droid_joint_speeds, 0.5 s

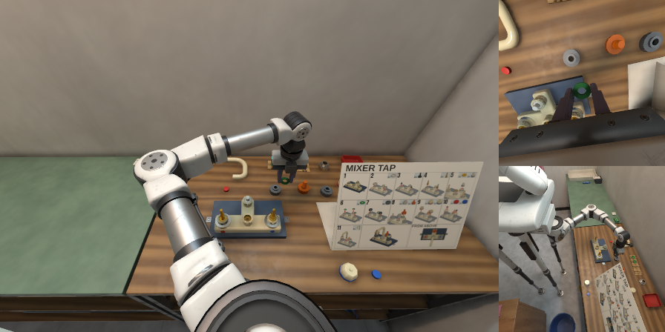R joints -52 91 86 109 89 93 111, 716 -23 937, 2 0 -100, 20 -98 0, 31. Torso joints 652. Base. Head 11 45. Camera 250 16 1447, 70 14 -70, 20 -98 0

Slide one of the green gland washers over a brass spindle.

[-0.45, 0.04, -0.14, 0.70, -0.16, 0.05, -0.26, 1.00, -0.003, 0.000, 0.000, 0.000, 0.00, 0.00]
